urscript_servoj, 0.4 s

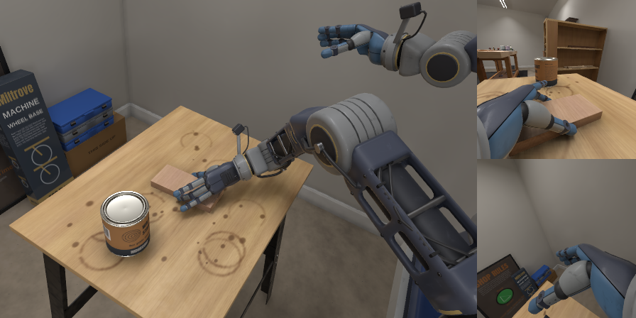R joints 25 -14 4 142 -9 -23 85, 620 -247 376, 88 34 -34, 37 -93 2, 81, tips 13 -10 103, 18 89 104, 3 90 105, -11 90 102. L joints -29 68 16 77 90 -81 22, 796 -85 20, 80 13 -59, 5 -99 -15, 79, tips 14 -12 107, 22 -120 83, -2 -89 106, -15 -122 82. Torso joints 495. Camera 489 411 614, 28 -70 -65, -87 -48 14
servoj([0.4376, -0.2393, 0.0714, 2.4751, -0.1654, -0.4059, 1.4911]) # right
rq_move(0) # right
set_thumb([0.013, -0.010, 0.103]) # right
set_index([0.018, 0.089, 0.104]) # right
set_middle([0.003, 0.090, 0.105]) # right
set_ring([-0.011, 0.090, 0.102]) # right
servoj([-0.4978, 1.1922, 0.2805, 1.3444, 1.5664, -1.4055, 0.3798]) # left
rq_move(3) # left
set_thumb([0.014, -0.012, 0.107]) # left
set_index([0.022, -0.120, 0.083]) # left
set_middle([-0.002, -0.089, 0.106]) # left
set_ring([-0.015, -0.122, 0.082]) # left
set_torso([0.495])

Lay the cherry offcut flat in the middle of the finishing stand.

servoj([-0.4977, 1.1947, 0.2800, 1.3435, 1.5658, -1.4037, 0.3806]) # left
rq_move(0) # left
set_thumb([0.019, 0.006, 0.104]) # left
set_index([0.023, -0.121, 0.082]) # left
set_middle([-0.003, -0.102, 0.102]) # left
set_ring([-0.015, -0.121, 0.082]) # left
